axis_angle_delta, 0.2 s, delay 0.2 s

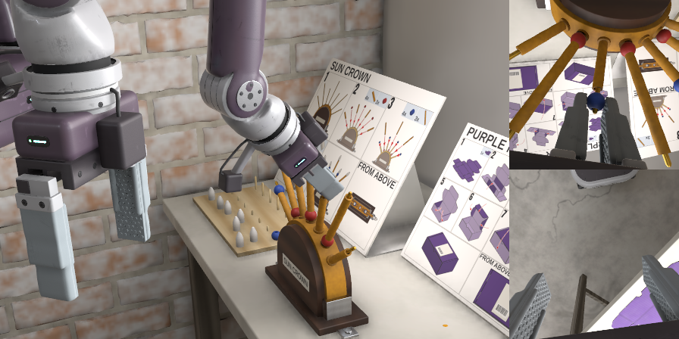R 334 -105 1074, 0 0 -100, 0 100 0, 94. L 384 353 967, 32 60 -73, -64 71 30, 17. Base. Camera 653 -516 1317, -37 86 -34, 92 38 -5

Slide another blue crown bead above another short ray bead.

right position: 0.0 0.0 0.0
left position: -0.1 0.1 -0.5; rotation: -0.06 0.09 -0.99 0.5; gripper: 3.2
base: 0.0 0.0 0.0
